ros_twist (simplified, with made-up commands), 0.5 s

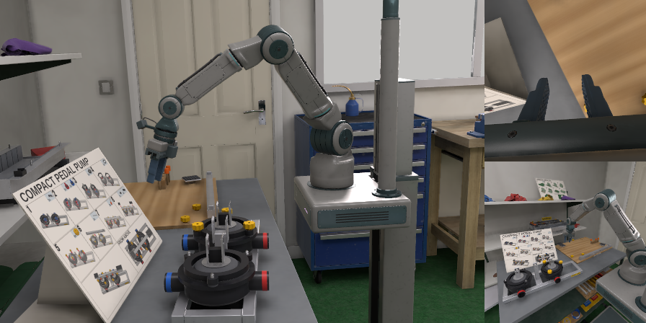R 633 122 1020, 30 1 -95, -35 -93 -12, 38. Base. Camera 434 1627 1399, -5 -97 -22, -100 6 -4

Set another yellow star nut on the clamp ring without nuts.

twist: {linear: {x: 0.152, y: -0.187, z: -0.048}, angular: {x: -0.10, y: -0.21, z: 0.29}}
gripper: {position: 0.038}
cmd_vel: {linear: {x: 0.000, y: 0.000}, angular: {z: 0.000}}
